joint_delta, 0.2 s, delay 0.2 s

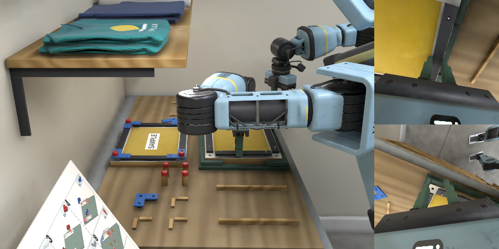R joints 129 15 -104 84 -78 80 -23, 539 -41 118, 0 0 -100, -100 0 0, 35. L joints 115 60 -95 125 85 -84 -60, 413 256 66, -1 -1 -100, -81 58 0, 21. Torso joints 388. Base. Camera -476 1050 655, 76 -52 -39, -56 -83 -1

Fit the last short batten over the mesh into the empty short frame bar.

L495499498499495504500520 B500500500
